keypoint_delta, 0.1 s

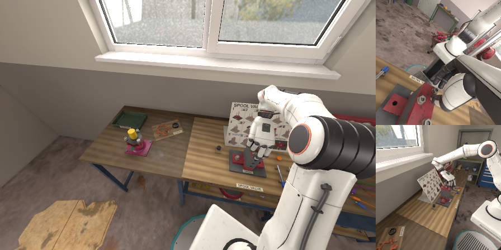R 369 588 355, -1 100 -5, -26 -5 -96, 26, tips 21 42 176, 33 90 178, 9 90 178, -14 58 89, -31 56 80. Base. Camera 807, 0 73 69, 100 0 0

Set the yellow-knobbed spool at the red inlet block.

R500489500498500495502500503t500501500i500500500m500500500r500500502l500500502 B500500500
